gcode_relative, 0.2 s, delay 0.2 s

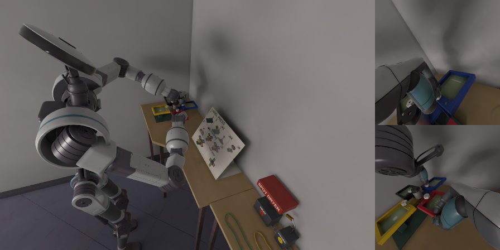R 592 365 93, -25 70 -67, 94 33 0, 1, tips 23 41 153, 26 70 155, 9 56 78. L 725 537 113, 26 22 -94, -54 -77 -33, 0, tips 30 -54 100, 26 -61 154, 8 -54 93. Base. Camera 200 -828 1019, 30 72 -62, 93 -36 3

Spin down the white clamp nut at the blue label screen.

T1 G91 G1 X0.0 Y0.0 Z0.0 A0.0 B0.0 C0.0 S0.0
T2 G91 G1 X-15.5 Y-5.7 Z0.0
